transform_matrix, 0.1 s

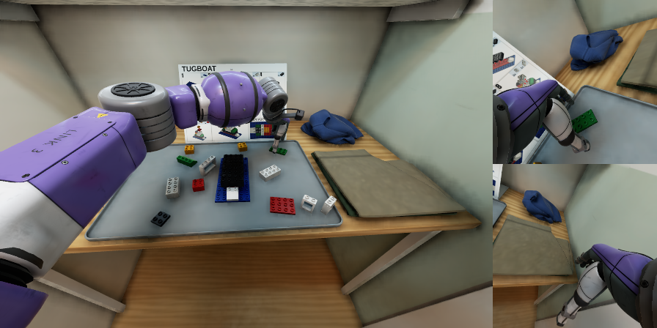R 513 -335 165, 0 0 -100, 99 -14 0, 96, tips 15 -12 123, 21 106 124, 4 106 125, -13 107 122. L 733 100 42, 0 0 -100, -100 10 0, 53, tips 15 0 124, 15 -93 125, 6 -44 75, -10 -40 66. Base. Head 21 39. Camera 205 30 369, 72 27 -63, 35 -94 0
right matrix: 0.137 0.991 0.001 0.513 0.991 -0.137 0.001 -0.335 0.002 0.001 -1.000 0.165; gripper: 0.096; thumb: 0.015 -0.012 0.123; index: 0.021 0.106 0.124; middle: 0.004 0.106 0.125; ring: -0.013 0.107 0.122
left matrix: -0.097 -0.995 -0.003 0.733 -0.995 0.097 -0.004 0.100 0.004 0.003 -1.000 0.042; gripper: 0.053; thumb: 0.015 0.000 0.124; index: 0.015 -0.093 0.125; middle: 0.006 -0.044 0.075; ring: -0.010 -0.040 0.066
base: 0.000 0.000 0.000
head: 0.360 0.688

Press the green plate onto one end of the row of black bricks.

right matrix: 0.136 0.991 0.002 0.513 0.991 -0.136 0.002 -0.335 0.002 0.001 -1.000 0.165
left matrix: -0.096 -0.995 0.003 0.736 -0.995 0.096 -0.002 0.100 0.002 -0.003 -1.000 0.042; ring: -0.010 -0.040 0.067
